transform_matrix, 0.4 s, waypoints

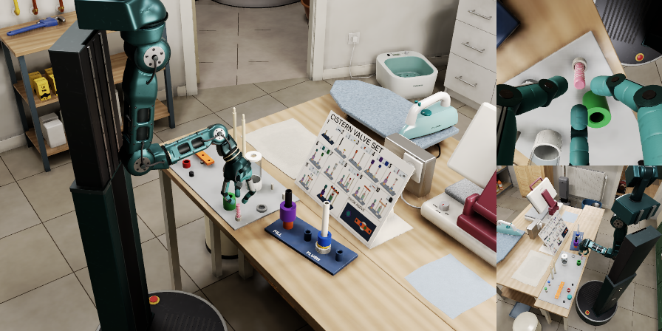R 303 97 103, 0 0 -100, -96 28 0, 27, tips 0 -22 153, 19 11 153, -19 11 153. Base. Camera 620 -1556 1431, -14 80 -58, 99 16 -1
matrix: -0.283 -0.959 0.002 0.303 -0.959 0.283 -0.001 0.097 0.000 -0.002 -1.000 0.103; gripper: 0.027; thumb: 0.000 -0.022 0.153; index: 0.019 0.011 0.153; middle: -0.019 0.011 0.153
base: 0.000 0.000 0.000

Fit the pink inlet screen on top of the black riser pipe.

matrix: -0.283 -0.959 0.002 0.303 -0.959 0.283 0.001 0.098 -0.001 -0.002 -1.000 0.093; gripper: 0.022; thumb: 0.000 -0.019 0.152; index: 0.016 0.009 0.152; middle: -0.015 0.009 0.152
